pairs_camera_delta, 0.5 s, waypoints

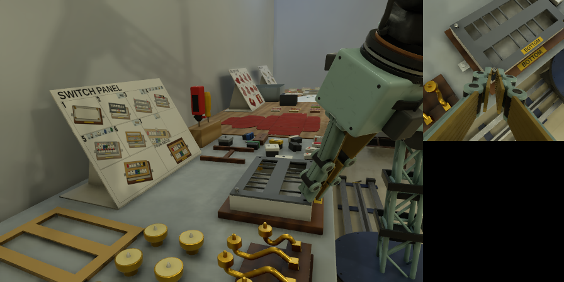R 181 80 492, -16 72 67, 92 -15 38, 8. Base. Camera 304, -5 -96 -26

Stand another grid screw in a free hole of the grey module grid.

position x=+0 y=+11 z=+4 grip=-1
